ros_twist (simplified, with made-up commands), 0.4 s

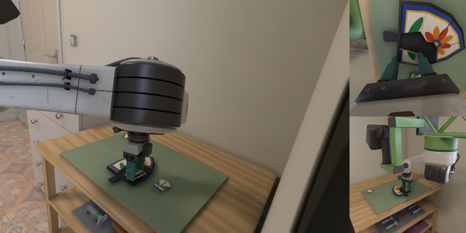R 706 -133 851, 0 0 -100, 96 26 0, 52. Base. Camera 263 -511 1270, 82 47 -33, 54 -83 14

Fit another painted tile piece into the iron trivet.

twist: {linear: {x: -0.001, y: -0.002, z: -0.019}, angular: {x: 0.00, y: 0.00, z: 0.00}}
gripper: {position: 0.047}
cmd_vel: {linear: {x: 0.000, y: 0.000}, angular: {z: 0.000}}
